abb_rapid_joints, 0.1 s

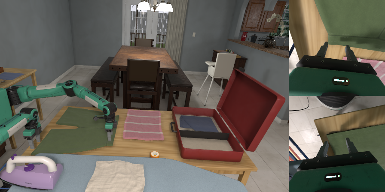R joints 94 9 -90 112 93 -89 85, 406 75 863, 1 0 -100, -32 95 -1, 60. L joints 101 27 -115 49 111 -82 36, 790 324 860, 0 0 -100, -32 95 0, 59. Torso joints 492. Base. Camera 1292 -606 1633, -26 88 -41, 95 31 6
T_ROB_R: MoveAbsJ [93.8,8.6,-90.1,112.3,92.9,-89.3,85.1], vmax, fine, tool0;
T_ROB_R: g_MoveTo 59.5;
T_ROB_L: MoveAbsJ [101.4,27.1,-115.1,48.5,110.6,-82.1,36.2], vmax, fine, tool0;
T_ROB_L: g_MoveTo 59.0;
Set_torso [491.7];
Set_base [0.0,0.0,0.0];

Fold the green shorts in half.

T_ROB_R: MoveAbsJ [93.0,8.6,-90.8,112.0,91.9,-88.8,84.8], vmax, fine, tool0;
T_ROB_L: MoveAbsJ [100.7,27.1,-115.0,48.5,110.2,-81.5,36.2], vmax, fine, tool0;
